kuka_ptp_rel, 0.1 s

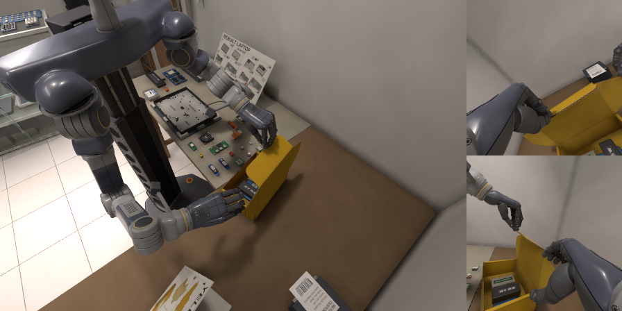R joints 52 21 -35 102 83 -81 -31, 467 -136 217, 10 70 -71, 70 46 55, 68, tips 15 5 125, 21 88 126, 4 88 125, -13 88 122, -27 90 109. L joints 29 47 -65 124 6 -90 45, 494 68 270, 42 -6 -91, -90 13 -43, 0, tips 13 -42 124, 21 -48 125, 5 -49 126, -12 -47 122, -27 -49 109. Torso joints 602. Base. Camera 648 -389 805, -32 53 -78, 87 50 -2

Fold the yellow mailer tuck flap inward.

R: GRIP(68.2)
L: PTP_REL {A1 2.26, A2 -2.97, A3 -2.92, A4 0.53, A5 -2.57, A6 1.88, A7 -0.36}
L: SET_thumb({thumb_x -0.2, thumb_y 4.9, thumb_z 2.1})
L: SET_index({index_x 0.8, index_y -3.1, index_z 1.0})
L: SET_middle({middle_x -0.3, middle_y -2.1, middle_z 1.7})
